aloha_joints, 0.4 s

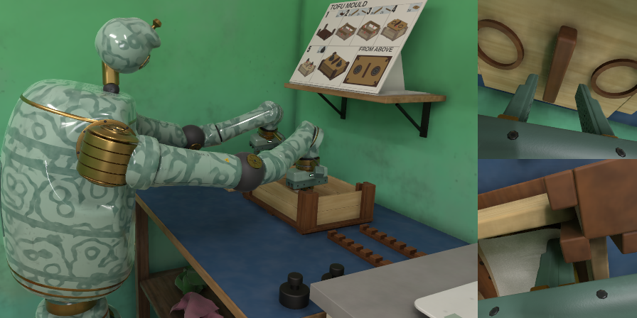R joints 87 -10 -51 41 88 -124 -17, 642 5 866, 5 1 -100, -98 -17 -5, 0. L joints 80 25 -28 52 73 -143 -26, 658 431 896, 1 35 -94, -98 -18 -8, 47. Torso joints 223. Base. Camera 91 -1130 1307, 28 93 -23, 96 -29 2
[1.393, 0.441, -0.488, 0.913, 1.267, -2.491, -0.457, 0.43, 1.517, -0.176, -0.884, 0.711, 1.536, -2.159, -0.294, 0.00, 0.223, 0.000, 0.000, 0.000]

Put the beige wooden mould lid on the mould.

[1.467, 0.414, -0.547, 0.719, 1.193, -2.370, -0.593, 0.43, 1.540, -0.151, -0.871, 0.800, 1.544, -2.189, -0.243, 0.00, 0.224, 0.000, 0.000, 0.000]
